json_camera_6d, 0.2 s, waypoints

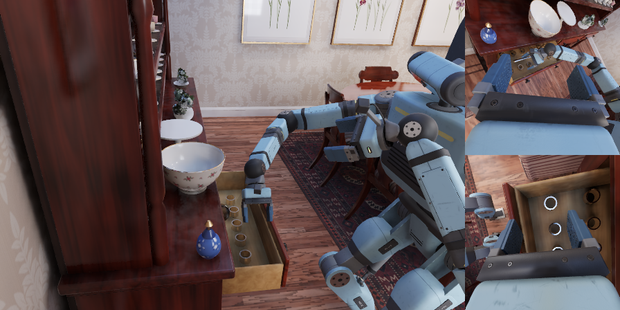R 87 221 1142, 4 98 -18, -99 1 -17, 75. L 255 -38 801, -75 7 66, 44 -69 58, 94. Camera 931, 4 -89 -46
{"right": {"position": [0.087, 0.221, 1.142], "rotation": [0.166, -0.187, -0.968, -0.985, 0.012, -0.171], "gripper": 0.075}, "left": {"position": [0.255, -0.038, 0.801], "rotation": [-0.488, -0.725, -0.486, 0.445, -0.685, 0.577], "gripper": 0.094}}

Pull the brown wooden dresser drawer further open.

{"right": {"position": [0.090, 0.248, 1.157], "rotation": [0.164, -0.186, -0.969, -0.986, 0.012, -0.169], "gripper": 0.067}, "left": {"position": [0.255, -0.038, 0.801], "rotation": [-0.488, -0.725, -0.485, 0.445, -0.685, 0.577], "gripper": 0.094}}
